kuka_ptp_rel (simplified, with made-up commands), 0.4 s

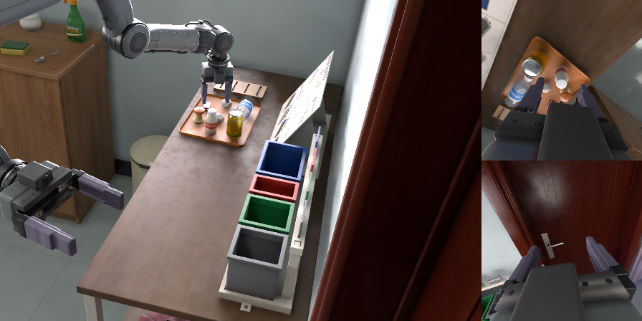R joints -33 19 -12 134 21 -12 6, 438 -246 1286, 100 0 -4, 0 -100 0, 94. L joints 0 16 76 64 -22 -79 -105, 151 696 938, 0 0 -100, -77 -64 0, 68. Torso joints 720. Base. Camera 815 -651 1797, -30 75 -59, 90 44 9

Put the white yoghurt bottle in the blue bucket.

L: PTP_REL {A1 -0.70, A2 2.30, A3 1.10, A4 -4.97, A5 0.47, A6 3.31, A7 -0.58}
